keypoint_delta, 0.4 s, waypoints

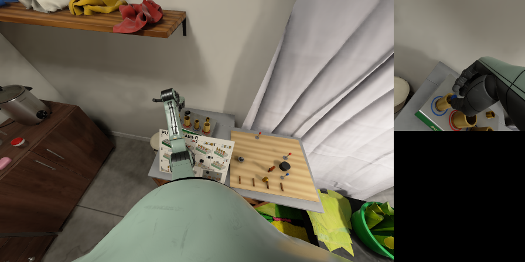R -124 678 678, 0 100 0, 24 0 97, 15, tips 20 39 148, 31 72 150, 8 73 149, -14 51 69. Base. Camera 1648, 2 80 60, 100 -2 0

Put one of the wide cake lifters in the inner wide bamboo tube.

R651480483492500492507499509t500495500i500506499m500506500r501497510
